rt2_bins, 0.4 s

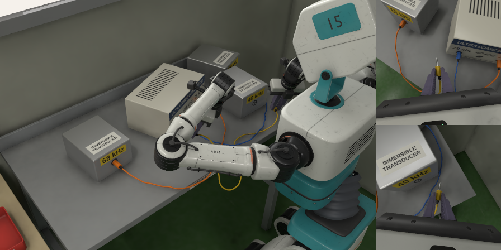R 355 -194 907, 32 -15 -93, -62 -78 -9, 15. L 427 217 971, 37 15 -92, 60 -79 11, 15. Base. Camera -346 981 1919, 55 -53 -64, -69 -72 0

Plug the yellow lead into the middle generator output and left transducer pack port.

0 131 140 130 130 122 185 254 153 58 117 121 123 101 255 128 128 128
